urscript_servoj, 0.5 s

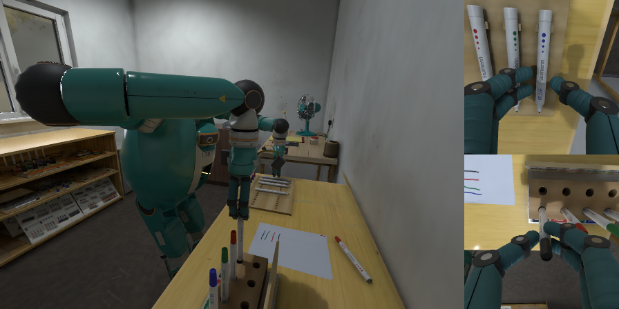R joints 67 94 -49 116 98 -89 125, 394 -378 182, 0 -3 -100, 8 -100 3, 5, tips 0 -11 145, 12 10 147, -12 12 147. L joints 56 59 -46 116 72 -97 -29, 407 224 48, -1 1 -100, 0 100 1, 19, tips 0 19 146, 12 -18 146, -12 -18 146. Torso joints 466. Base. Camera 501 -767 428, -30 91 -28, 95 32 1
servoj([1.1631, 1.6475, -0.8538, 2.0236, 1.7035, -1.5582, 2.1896]) # right
rq_move(246) # right
set_thumb([0.000, -0.011, 0.145]) # right
set_index([0.012, 0.010, 0.147]) # right
set_middle([-0.012, 0.012, 0.147]) # right
servoj([0.9812, 1.0367, -0.8104, 2.0204, 1.2531, -1.6858, -0.4980]) # left
rq_move(216) # left
set_thumb([0.000, 0.019, 0.146]) # left
set_index([0.012, -0.018, 0.146]) # left
set_middle([-0.012, -0.018, 0.146]) # left
set_torso([0.466])
set_base([0.000, 0.000, 0.0000])

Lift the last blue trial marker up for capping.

servoj([1.1423, 1.6411, -0.8639, 2.0268, 1.6835, -1.5343, 2.1925]) # right
rq_move(255) # right
set_thumb([0.000, -0.007, 0.144]) # right
set_index([0.012, 0.008, 0.145]) # right
set_middle([-0.012, 0.007, 0.145]) # right
servoj([0.9552, 1.0154, -0.8373, 1.9842, 1.2044, -1.6464, -0.5213]) # left
set_thumb([0.000, 0.018, 0.146]) # left
